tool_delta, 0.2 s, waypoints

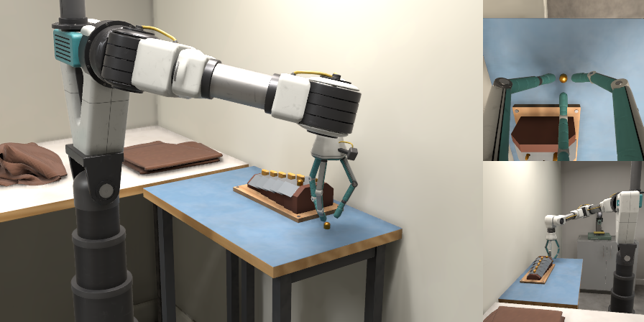R 204 599 1572, 0 100 0, -100 0 -6, 32, tips 0 -23 200, 19 11 200, -20 11 199. Camera 1486, 0 28 96, 100 1 0

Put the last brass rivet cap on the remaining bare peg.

R501499502500500500499t500500500i500500500m500500500
